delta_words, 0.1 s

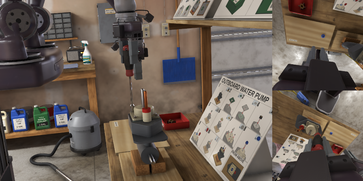R -32 143 1051, -1 100 -1, -67 0 74, 34. L -9 249 1307, 1 100 0, 14 0 -99, 19. Base. Camera 533, -2 23 97, 100 7 0

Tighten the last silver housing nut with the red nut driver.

R right 0 tipaway 0 open 14 L right 0 B500500500
